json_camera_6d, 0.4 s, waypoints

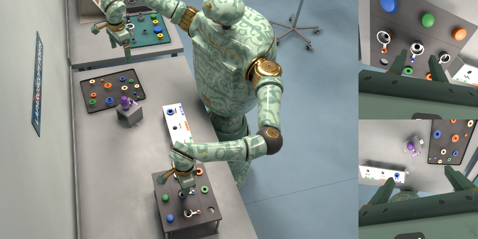R -243 -280 1372, 0 65 76, -59 -61 52, 110. L 14 240 1179, 1 64 77, -35 -72 60, 49. Base. Camera 1254, 0 -65 -76
{"right": {"position": [-0.243, -0.280, 1.372], "rotation": [-0.805, 0.454, -0.383, -0.594, -0.614, 0.521], "gripper": 0.110}, "left": {"position": [0.014, 0.240, 1.179], "rotation": [-0.936, 0.275, -0.222, -0.353, -0.716, 0.602], "gripper": 0.049}, "base": [0.000, 0.000, 0.000]}

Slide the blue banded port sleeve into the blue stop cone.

{"right": {"position": [-0.243, -0.280, 1.372], "rotation": [-0.804, 0.454, -0.383, -0.594, -0.613, 0.521], "gripper": 0.110}, "left": {"position": [0.012, 0.270, 1.208], "rotation": [-0.936, 0.272, -0.224, -0.352, -0.711, 0.608], "gripper": 0.049}, "base": [0.000, 0.000, 0.000]}
